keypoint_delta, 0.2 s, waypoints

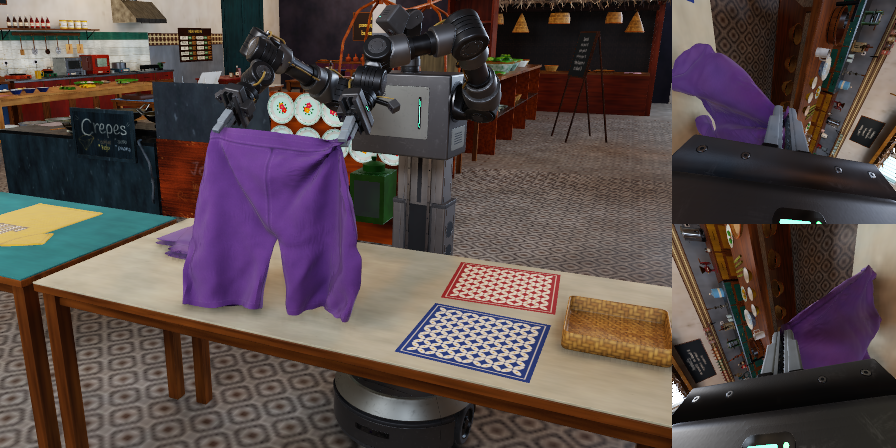R -300 229 1575, -41 58 -70, 15 80 58, 4. L 19 230 1429, -32 59 -74, -33 -81 -49, 6. Base. Camera 689, 0 29 96, 100 0 0

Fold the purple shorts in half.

R521533545500506503502512510 L520532543501506503505512510 B500500500
